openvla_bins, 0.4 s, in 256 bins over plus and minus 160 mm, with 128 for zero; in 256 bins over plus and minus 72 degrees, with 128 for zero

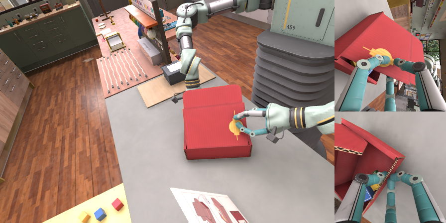R 132 39 796, 16 95 28, 18 -30 93, 1, tips 0 -12 143, 5 5 140, -4 5 140. L 252 28 632, -72 6 69, -65 -40 -65, 16, tips 0 17 147, 18 1 144, -11 -7 144. Base. Camera 650, -23 -70 -68

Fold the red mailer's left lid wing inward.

130 126 129 128 129 129 47 128 129 127 126 127 127 130 127 127 128 128 127 128 128 128 39 128 132 128 134 125 130 122 125 132 128 128 128
